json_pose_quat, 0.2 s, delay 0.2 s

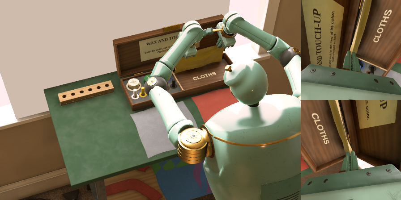R 697 -143 935, 43 1 -90, 90 0 43, 2. L 699 42 933, 43 1 -90, -90 1 -43, 2. Base. Camera -755 707 2272, 66 -23 -72, -34 -94 -2
{"right": {"position": [0.697, -0.143, 0.935], "rotation": [0.152, 0.690, 0.689, 0.160], "gripper": 0.002}, "left": {"position": [0.699, 0.042, 0.933], "rotation": [0.158, -0.686, 0.694, -0.151], "gripper": 0.002}, "base": [0.000, 0.000, 0.000]}

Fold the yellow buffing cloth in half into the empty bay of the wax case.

{"right": {"position": [0.677, -0.144, 0.912], "rotation": [0.153, 0.690, 0.690, 0.157], "gripper": 0.001}, "left": {"position": [0.678, 0.043, 0.911], "rotation": [0.157, -0.686, 0.694, -0.150], "gripper": 0.001}}
